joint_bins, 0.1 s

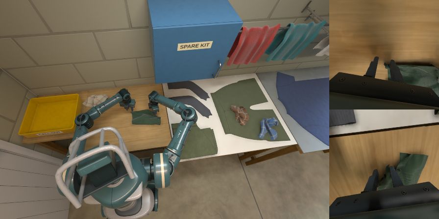R joints 103 35 -116 86 -78 72 -54, 521 -195 31, 0 0 -100, -98 -19 0, 32. L joints 84 5 -87 58 84 -90 44, 551 6 32, -1 1 -100, -16 -99 -1, 32. Torso joints 322. Base. Camera -56 -201 1080, 49 -6 -87, -9 -100 2

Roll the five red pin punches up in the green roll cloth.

133 132 129 131 130 132 126 94 132 133 131 134 130 123 129 93 128 128 128 128
